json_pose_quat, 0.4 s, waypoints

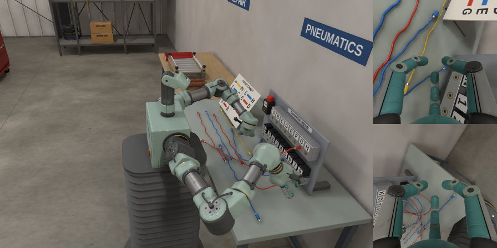R 450 -432 328, 61 0 -79, -79 0 -61, 32, tips 0 -24 146, 21 12 147, -20 12 147. L 580 275 124, 27 65 -71, 28 65 70, 31, tips 0 24 146, 20 -12 147, -20 -12 146. Base. Camera -152 -1137 1112, 20 83 -52, 98 -21 4
{"right": {"position": [0.450, -0.432, 0.328], "rotation": [0.230, -0.669, 0.669, -0.228], "gripper": 0.032, "thumb": [0.000, -0.024, 0.146], "index": [0.021, 0.012, 0.147], "middle": [-0.020, 0.012, 0.147]}, "left": {"position": [0.580, 0.275, 0.124], "rotation": [0.072, 0.184, 0.907, 0.373], "gripper": 0.031, "thumb": [0.000, 0.024, 0.146], "index": [0.020, -0.012, 0.147], "middle": [-0.020, -0.012, 0.146]}, "base": [0.000, 0.000, 0.000]}

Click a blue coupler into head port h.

{"right": {"position": [0.450, -0.431, 0.328], "gripper": 0.031, "thumb": [0.000, -0.024, 0.147]}, "left": {"position": [0.549, 0.350, 0.060], "rotation": [0.007, 0.019, 0.905, 0.426], "thumb": [0.000, 0.023, 0.146]}}
